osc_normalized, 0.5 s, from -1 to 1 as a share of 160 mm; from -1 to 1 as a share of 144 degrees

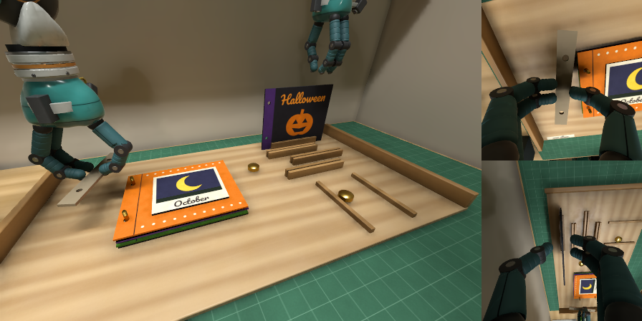R 621 -372 207, -1 0 -100, -100 -2 1, 26, tips 0 -22 145, 12 21 146, -12 21 146. L 521 111 65, 0 0 -100, -21 -98 0, 16, tips 0 19 130, 12 -14 130, -12 -14 130. Base. Head -19 30. Camera 193 -29 246, 82 -28 -50, -32 -95 0

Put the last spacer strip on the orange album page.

[0.000, 0.000, 0.000, 0.000, 0.000, 0.000, 0.59, 0.000, 0.000, 0.000, 0.000, 0.000, 0.000, 0.000, 0.000, 0.000, -0.103, -0.079, -0.012, 0.000, 0.000, 0.078, 0.98, 0.000, 0.000, 0.000, 0.000, 0.000, 0.000, 0.000, 0.000, 0.000, 0.000, 0.000, 0.000, 0.000, 0.000]
